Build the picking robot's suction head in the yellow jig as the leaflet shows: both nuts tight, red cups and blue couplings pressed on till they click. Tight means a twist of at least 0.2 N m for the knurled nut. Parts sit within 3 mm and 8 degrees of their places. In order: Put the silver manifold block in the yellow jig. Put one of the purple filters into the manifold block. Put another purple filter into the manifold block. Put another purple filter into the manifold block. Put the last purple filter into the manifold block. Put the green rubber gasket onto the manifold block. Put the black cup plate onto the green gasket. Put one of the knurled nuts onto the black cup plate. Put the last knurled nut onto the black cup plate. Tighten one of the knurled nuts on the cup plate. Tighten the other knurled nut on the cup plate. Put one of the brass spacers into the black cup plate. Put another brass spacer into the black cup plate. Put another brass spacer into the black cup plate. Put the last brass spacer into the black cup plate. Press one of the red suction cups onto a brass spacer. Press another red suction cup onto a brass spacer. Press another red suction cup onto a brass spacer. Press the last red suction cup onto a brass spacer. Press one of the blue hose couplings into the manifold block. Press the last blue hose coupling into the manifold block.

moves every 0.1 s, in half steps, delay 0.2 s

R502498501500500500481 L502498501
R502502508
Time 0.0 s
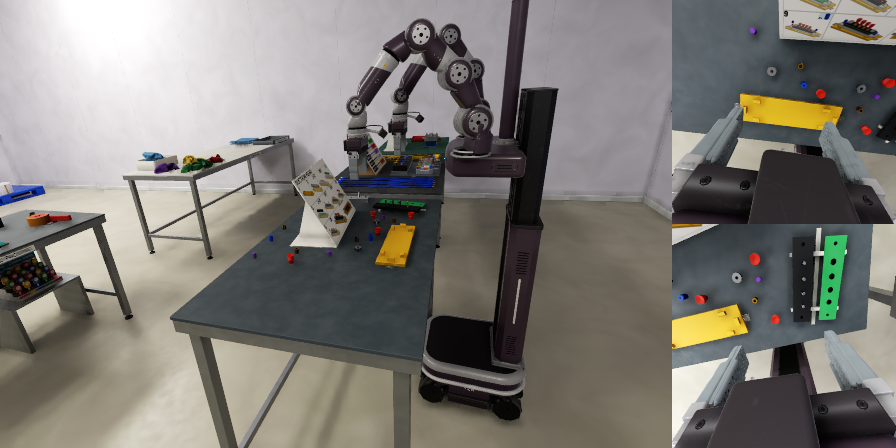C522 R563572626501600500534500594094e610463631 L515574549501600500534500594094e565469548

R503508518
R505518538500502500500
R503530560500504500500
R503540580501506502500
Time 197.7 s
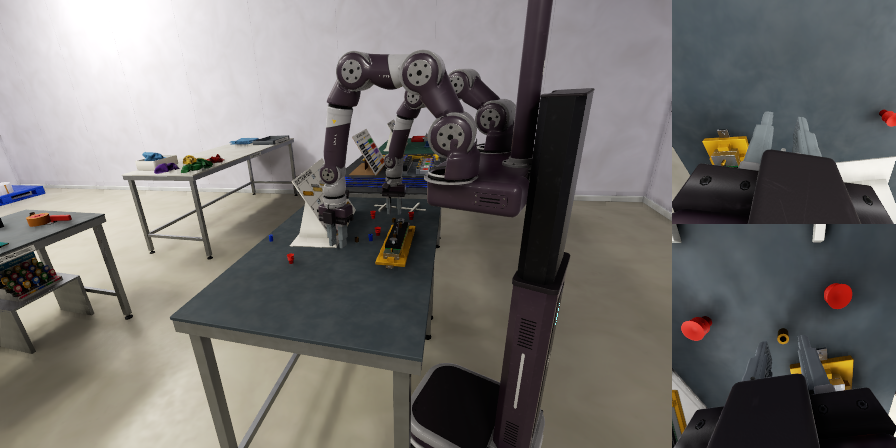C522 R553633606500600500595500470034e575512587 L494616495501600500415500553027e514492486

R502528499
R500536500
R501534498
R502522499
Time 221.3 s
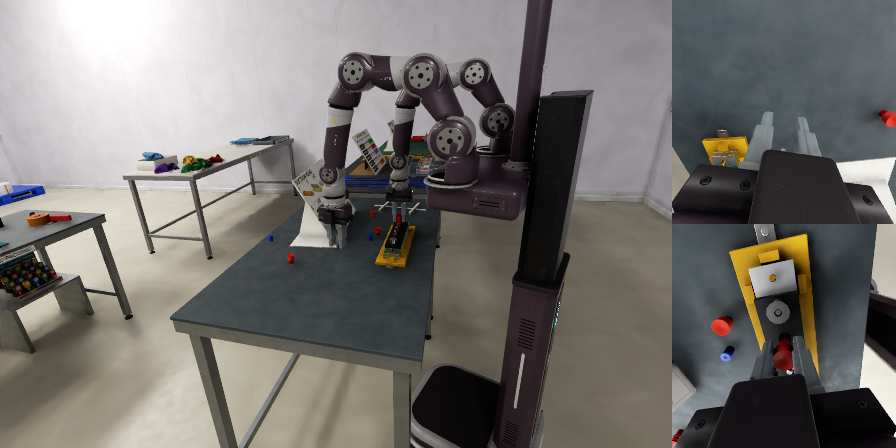C522 R552624561500600500595500470023e569499556 L494616495501600500415500553027e516492486

hold
hold
hold
hold
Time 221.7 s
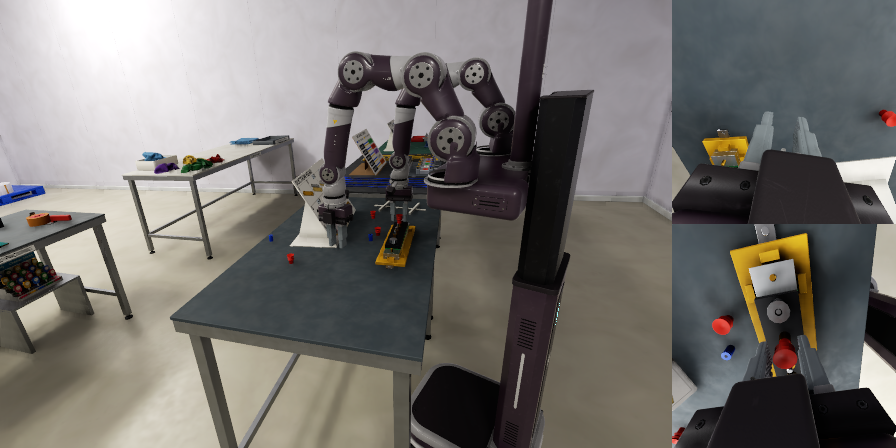C522 R552623561500600500595500470034e569498557 L494616495501600500415500553027e515492486

hold
R502486501
R502468501
R501448504
R500438513500500500510
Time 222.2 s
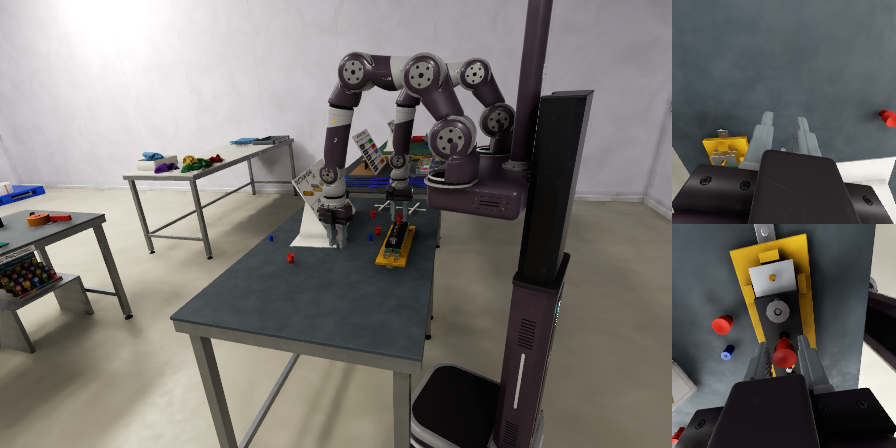C522 R552621562500600500595500470034e570496556 L493616495501600500415500553027e515492486

R492456536
R482484560
R475510585
R469524601
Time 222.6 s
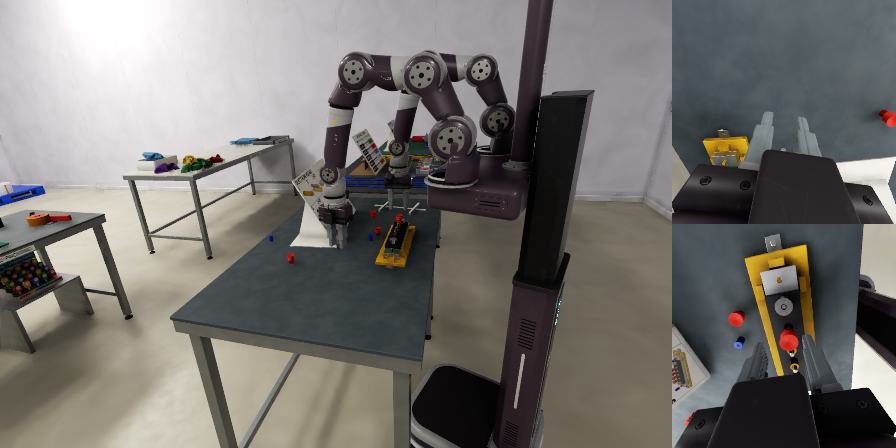C522 R550612567500600500595500470044e574490560 L494616495501600500415500553027e515492486

R469530605502500499500
R469530605
R469528605
R469528605
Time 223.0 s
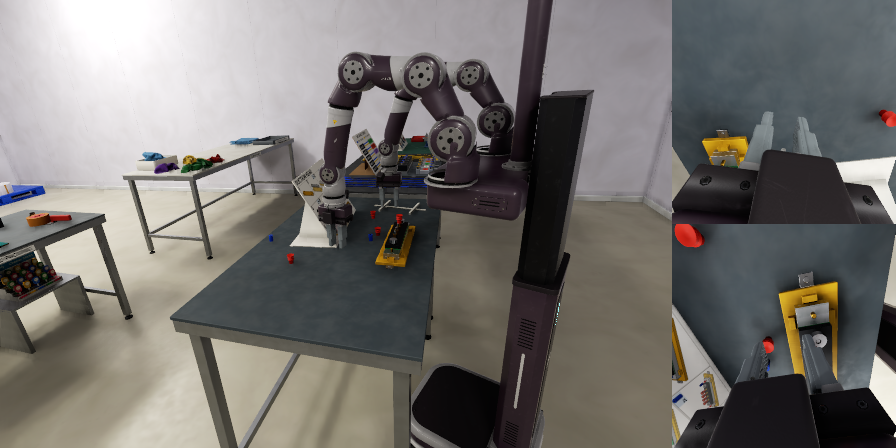C522 R543617587501600499595499470044e571499573 L493616495501600500415500553027e516492486

R469530605
R469532605
R472530594
R477528576
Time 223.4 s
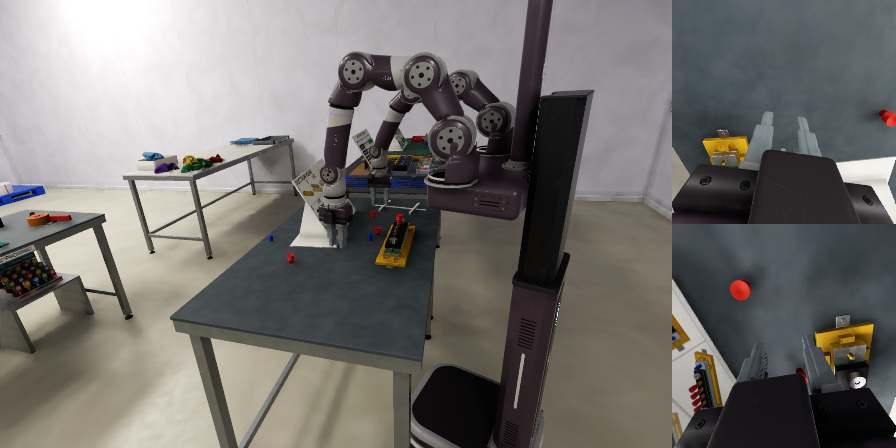C522 R536623609501600499595499470044e570513585 L494616495500600500415500553027e516492486

R487528548
R496526520
R499516504
R500506500
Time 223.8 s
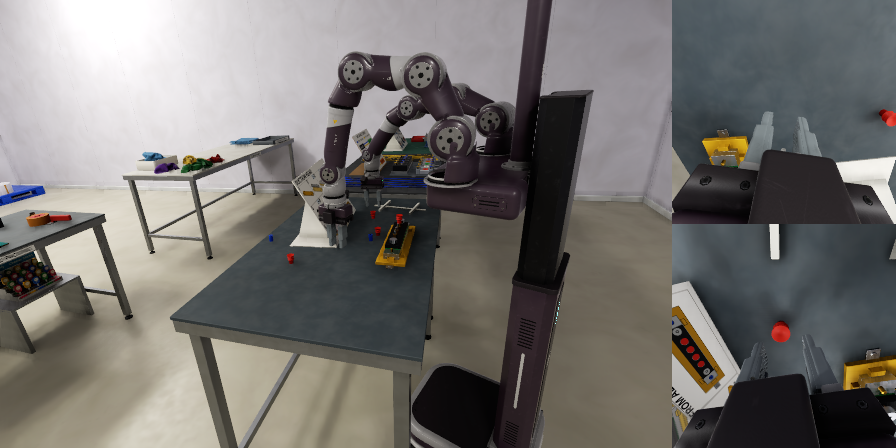C522 R532630623501600499595499470044e569525590 L494616495501600500415500553027e516492486

hold
hold
hold
R502506499
R502518499
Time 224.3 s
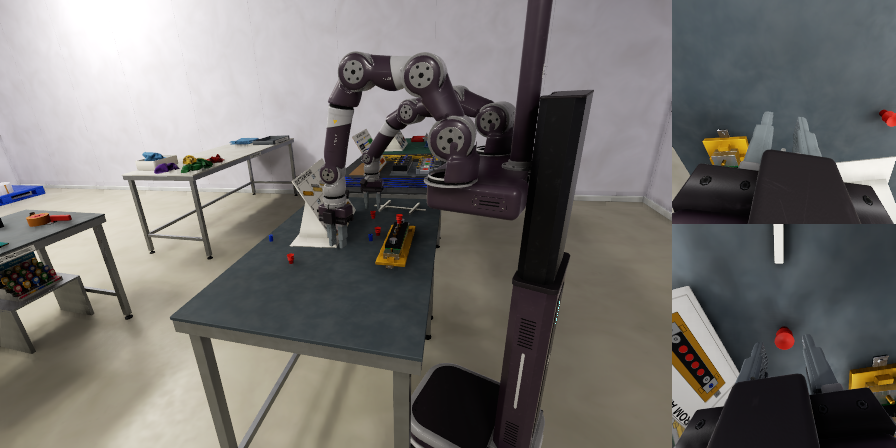C522 R531631623500600500596500470044e569525590 L494616495501600500415500553027e516492486

R501532498
R501542498
R503536497
R502524499
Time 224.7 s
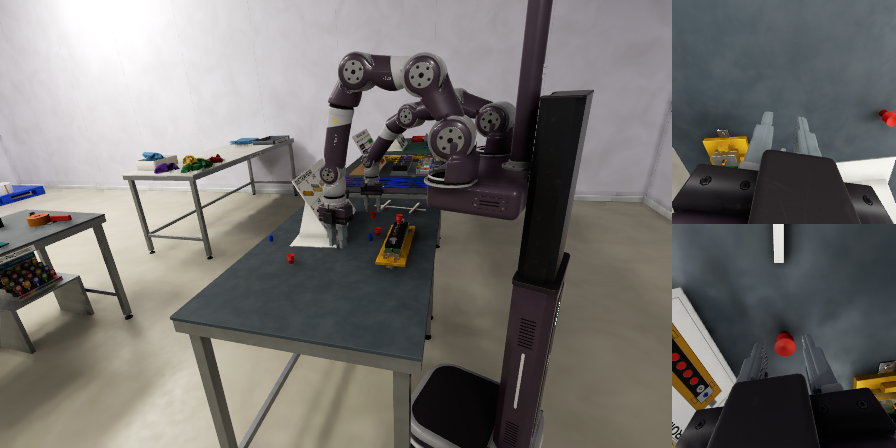C522 R531638623500600500596499470044e569531590 L494616495501600500415500553027e516492486

R502510499
hold
hold
hold
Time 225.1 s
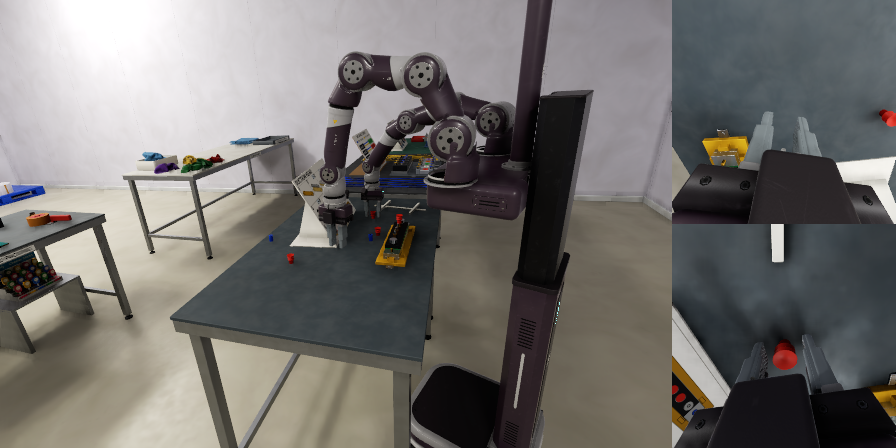C522 R531641623500600500596500470044e569535591 L494616495501600500415500553027e516492486

R502498499500500500480
hold
hold
R501498498500500500497
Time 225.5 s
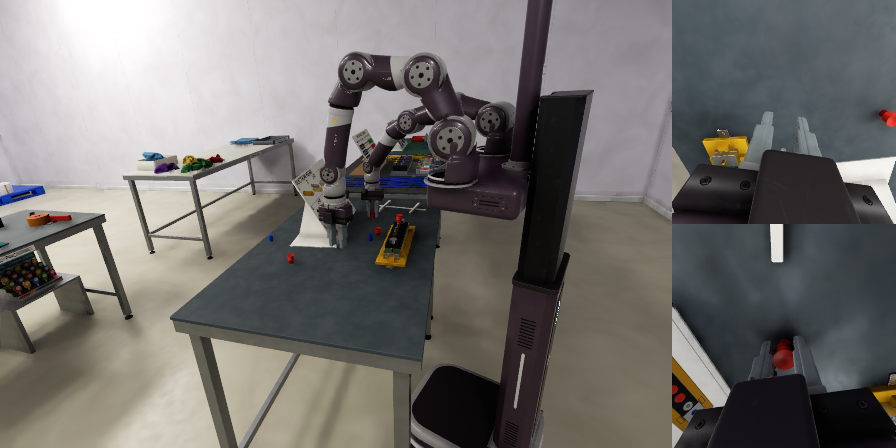C522 R531641623500600500596500470024e569535591 L494616495501600500415500553027e516492486

hold
hold
R502498499
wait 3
R502486499
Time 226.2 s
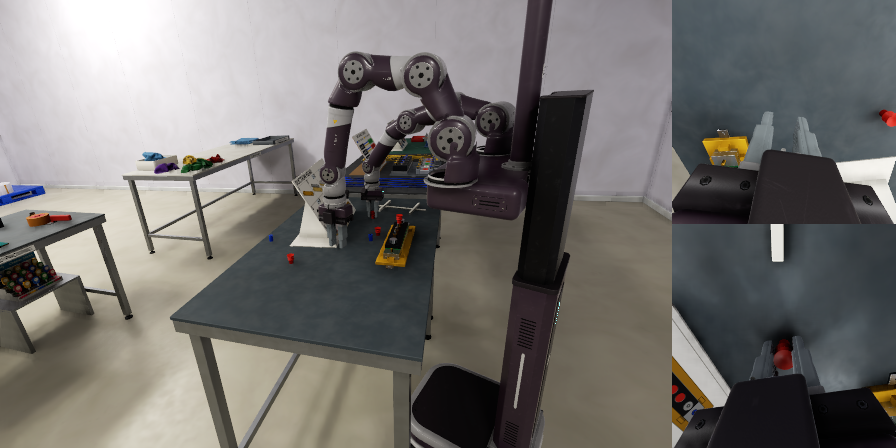C522 R531641623500600500596499470022e569535591 L494616495501600500415500553027e516492486

R501468498
R501440498
R503424489
R506428465
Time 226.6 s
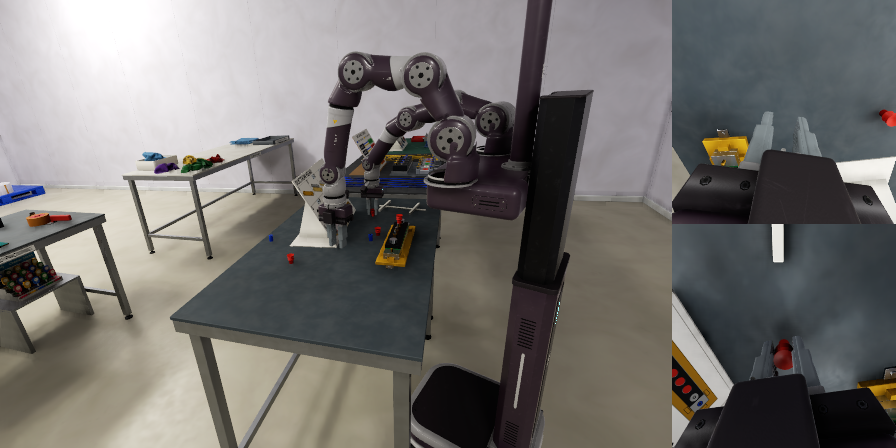C522 R531635623500600500596500470022e569529590 L494616495501600500415500553027e516492486

R510446436500500500500
R514466413
R516478393
R518484384
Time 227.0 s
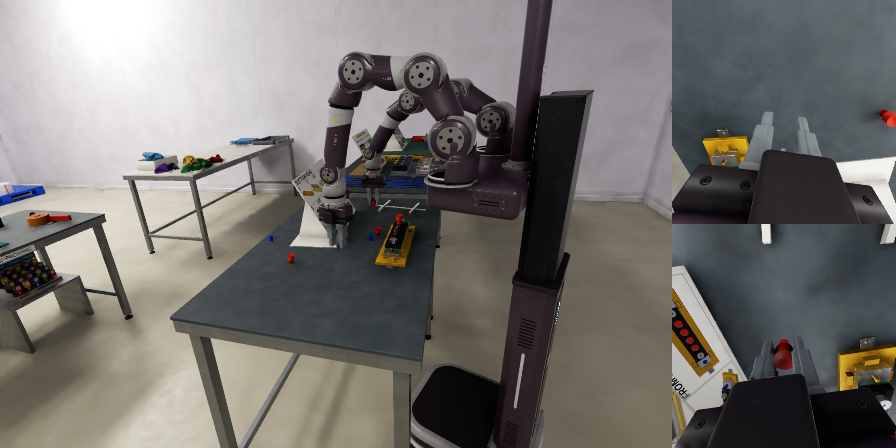C522 R533623612500600501596501470022e569513584 L494616495501600500415500553027e516492486

R518486384
R518486384
R518486386
R518486384
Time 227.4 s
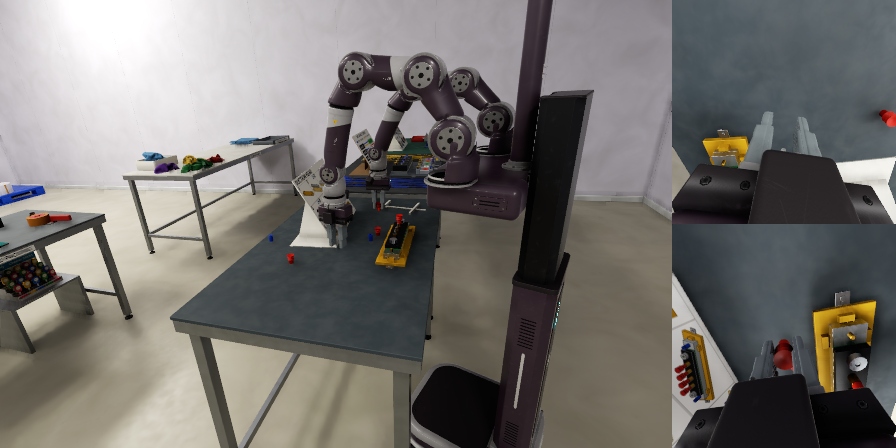C522 R536620588500600501595500470022e568503571 L494616495501600500415500553027e515492486

R518486384
R518486384
R518486384
R518486386
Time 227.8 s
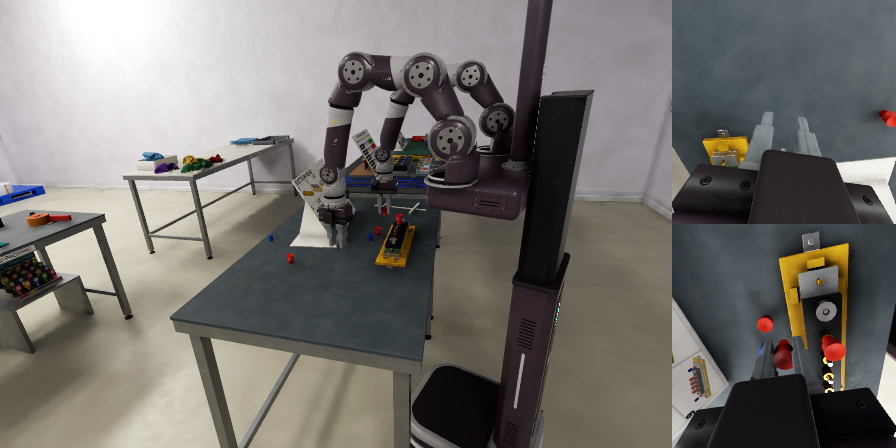C522 R540618564500600501595500470022e568496556 L494616495501600500415500553027e515492486

R519488388
R515494404
R511504426
R510516455
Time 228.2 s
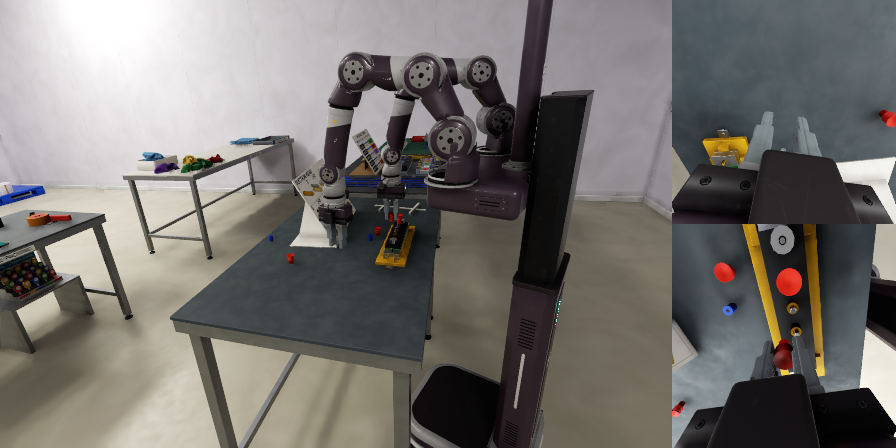C522 R543615542500600501596500470022e568493541 L494616495501600500415500553027e515492486

R506524479
R505518494
hold
hold
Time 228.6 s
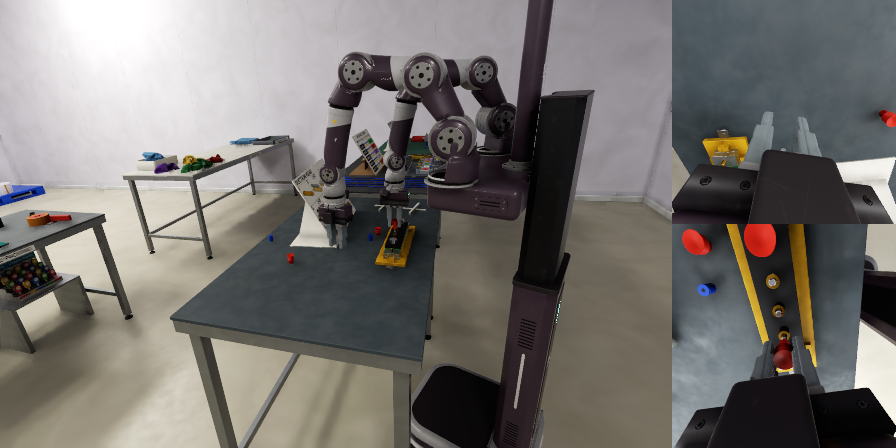C522 R544619536501600501596500470022e567496537 L493616495501600500415500553027e515492486

hold
hold
hold
R501502502
